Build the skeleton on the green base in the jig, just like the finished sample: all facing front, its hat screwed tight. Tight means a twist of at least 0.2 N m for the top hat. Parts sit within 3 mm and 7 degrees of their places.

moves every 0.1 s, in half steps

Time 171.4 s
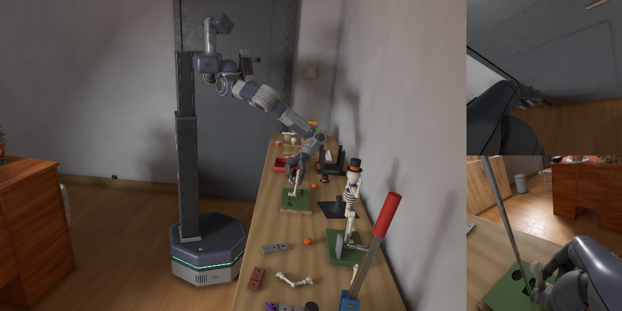C521 R565643553502575434400497494002t515534625i516557626m507544568r490542560l478540555e531562589 L517581801507600496527494404096t515512623i521394624m504394625r487393622l472396602e533587730

R493506499t501510498i501493498r500500499
Rt500510497m500501498r500501498l500501498
Rt501511497i501493498m500500497r500501498
Rm500500497r500501498l500501498
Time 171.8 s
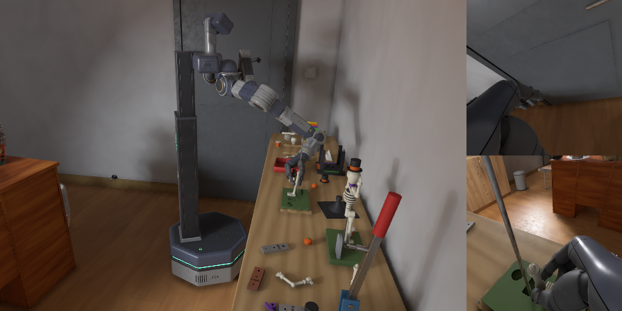C521 R564643553502576435400498495002t515533625i516556625m507544566r490542558l478541553e530562588 L517581801507600496527494404096t515512623i521394624m504394625r487393622l472396602e533587730

Rm500501498r500501498
R496500502
R497496503498500501500
R498494505494500501500
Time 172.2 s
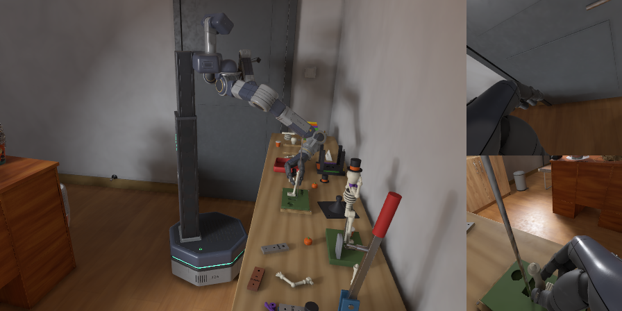C521 R564643553502576435400498495003t515533625i516556626m507545564r490543557l478542552e530562588 L517581800507600496527494404096t515512623i521394624m504394625r487393622l472396602e533587730

R500496509487500501500
R501498513481500502500t501508498i501495498e525508517
R502498514477500502500t500506499i500496499m500499501r500499501l500499501e530508522
R502496514477500502500t501506498m500499503r500499502l501499502
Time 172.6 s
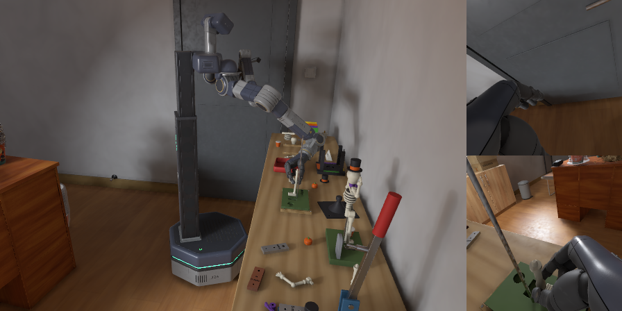C521 R565643555501567426400496495002t515534625i516558626m507545564r490543557l478541552e535563591 L517581800507600496527494404096t515512623i521394624m504394625r487393622l472396602e533586730

R501496511481500502500r500499503
R499498507487500501500i501494498m499500503l501499502
hold
hold
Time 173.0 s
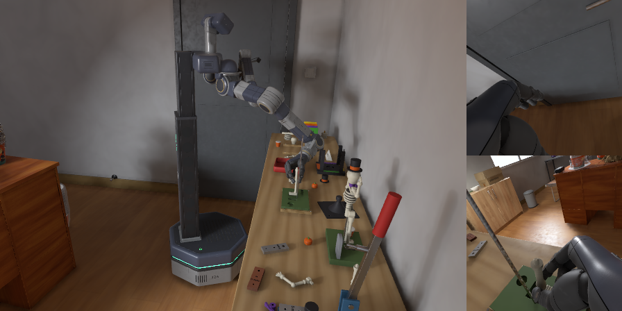C521 R565642556500559419400494495002t515534624i516558626m506544567r490542560l479540554e538565593 L517581800507600496527494404096t515512623i521394624m504394625r487393622l472396602e533586730

hold
R500498500501502506500
R502496499501506513500
R503496501500506513500
